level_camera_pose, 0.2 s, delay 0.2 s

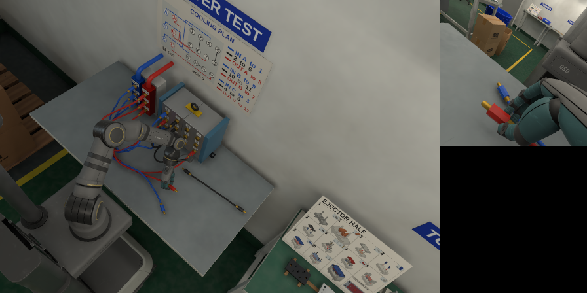R 31 1332 582, 21 96 -17, -52 -3 -85, 10, tips 13 26 104, 18 51 105, 4 47 106. Base. Camera 1392, 17 84 51, 98 -19 0
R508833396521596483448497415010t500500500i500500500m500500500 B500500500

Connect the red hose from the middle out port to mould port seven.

R503812400528596508494511401000t501519494i499488496m500490496
